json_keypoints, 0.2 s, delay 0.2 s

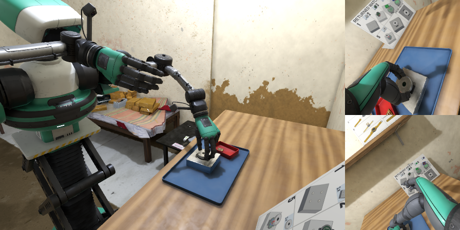R 450 116 399, 43 83 -35, 88 -48 -6, 96, tips 15 -12 123, 21 106 124, 4 106 125, -13 107 122, -28 104 102. L 481 329 54, -1 1 -100, -90 43 1, 42, tips 14 -18 124, 23 -75 126, 6 -75 125, -10 -41 57, -22 -41 52. Base. Camera 851 -250 502, -62 68 -39, 75 66 -3
{"right": {"points": [398.6, 16.2, 441.0, 399.3, 143.8, 402.4, 500.9, 88.3, 395.3], "thumb": [14.9, -12.0, 123.1], "index": [21.1, 105.6, 124.2], "middle": [3.9, 106.3, 125.3], "ring": [-12.6, 106.7, 121.6], "little": [-28.1, 104.3, 102.2]}, "left": {"points": [482.2, 327.6, 173.7, 453.1, 342.1, 54.1, 509.3, 315.2, 53.4], "thumb": [14.3, -17.9, 124.4], "index": [23.4, -75.2, 125.6], "middle": [5.8, -75.3, 125.1], "ring": [-9.6, -41.0, 57.3], "little": [-21.6, -41.0, 52.0]}, "base": [0.0, 0.0, 0.000]}

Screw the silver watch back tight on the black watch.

{"right": {"points": [398.4, 16.0, 441.1, 399.1, 143.5, 402.5, 500.8, 88.1, 395.5]}, "left": {"points": [481.6, 327.6, 173.6, 471.0, 349.9, 53.8, 491.0, 306.6, 53.4], "thumb": [15.3, -30.7, 122.4], "index": [22.6, -67.6, 124.6], "middle": [6.0, -67.5, 123.2], "ring": [-10.6, -42.0, 56.3], "little": [-21.6, -42.0, 50.9]}, "base": [0.0, 0.1, 0.000]}
